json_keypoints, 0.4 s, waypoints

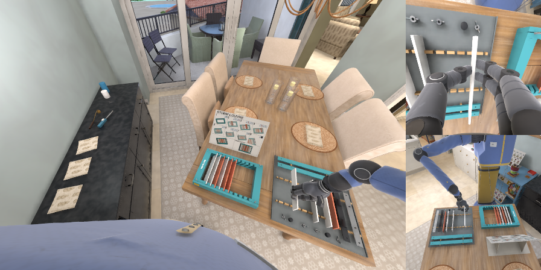R 554 -401 137, 0 17 -99, 1 99 17, 1, tips 0 -12 176, 15 11 178, -15 11 178. Base. Camera 128 18 975, 61 24 -76, 35 -94 -1
{"arm": {"points": [554.3, -421.7, 254.8, 554.3, -411.7, 134.8, 554.5, -391.0, 138.3], "thumb": [0.0, -12.3, 176.0], "index": [15.2, 11.3, 177.7], "middle": [-15.2, 11.1, 177.8]}, "base": [0.0, 0.0, 0.000]}

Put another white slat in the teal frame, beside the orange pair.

{"arm": {"points": [546.2, -289.4, 246.2, 543.9, -244.9, 134.3, 544.1, -227.0, 143.3], "thumb": [0.0, 7.6, 165.8], "index": [15.2, -5.4, 170.2], "middle": [-15.2, -5.6, 170.2]}, "base": [0.0, -0.1, 0.000]}
